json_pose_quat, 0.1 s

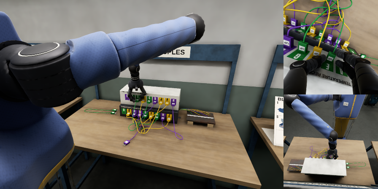R 831 -201 175, 24 3 -97, -32 95 -5, 28, tips 0 -25 176, 15 26 179, -15 25 178. Base. Camera -222 -562 667, 88 27 -38, 29 -96 -2
{"arm": {"position": [0.831, -0.201, 0.175], "rotation": [0.122, -0.164, 0.979, -0.005], "gripper": 0.028, "thumb": [0.000, -0.025, 0.176], "index": [0.015, 0.026, 0.179], "middle": [-0.015, 0.025, 0.178]}, "base": [0.000, 0.000, 0.000]}

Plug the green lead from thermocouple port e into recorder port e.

{"arm": {"position": [0.806, -0.202, 0.187], "rotation": [0.120, -0.130, 0.984, -0.008], "gripper": 0.039, "thumb": [0.000, -0.033, 0.177], "index": [0.015, 0.030, 0.178], "middle": [-0.015, 0.028, 0.178]}}
